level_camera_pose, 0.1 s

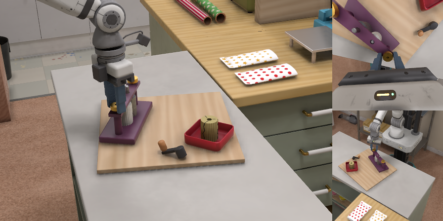R -144 598 1176, 1 100 0, 60 -1 -80, 33. Camera 708, -2 47 88, 100 4 0
R464649544501600500560499420033

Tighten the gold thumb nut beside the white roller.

R464649544501600501587499450033
